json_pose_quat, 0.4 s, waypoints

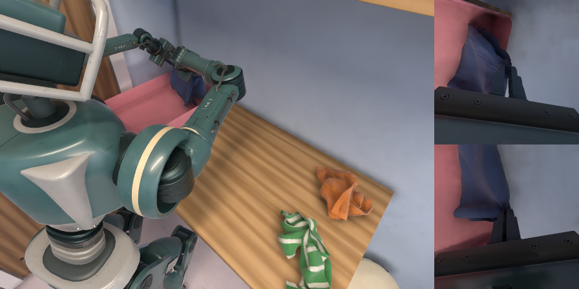R 687 12 942, 72 10 -69, 68 -29 67, 4. L 751 152 934, 61 -26 -74, 69 -29 67, 9. Base. Camera -176 -405 1475, 65 23 -72, 35 -94 2
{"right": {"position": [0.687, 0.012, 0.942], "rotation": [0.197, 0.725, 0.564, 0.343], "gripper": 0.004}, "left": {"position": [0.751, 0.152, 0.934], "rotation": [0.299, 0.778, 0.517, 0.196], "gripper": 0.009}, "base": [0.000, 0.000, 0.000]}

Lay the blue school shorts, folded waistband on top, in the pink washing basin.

{"right": {"position": [0.664, 0.022, 0.938], "rotation": [0.183, 0.732, 0.566, 0.333], "gripper": 0.005}, "left": {"position": [0.728, 0.162, 0.931], "rotation": [0.283, 0.783, 0.522, 0.182], "gripper": 0.005}}
